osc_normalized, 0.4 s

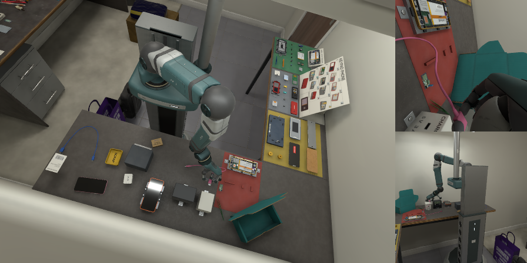R 364 359 125, 61 1 -79, -1 100 0, 5, tips 17 33 107, 18 59 108, 6 45 62. Base. Camera 591 208 1102, -45 2 -89, -22 97 14

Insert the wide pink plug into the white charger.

[0.005, -0.004, -0.009, -0.001, -0.003, -0.012, 1.00, 0.000, -0.010, 0.003, 0.000, 0.006, 0.003, 0.000, 0.000, 0.006, 0.000, 0.000, 0.000]
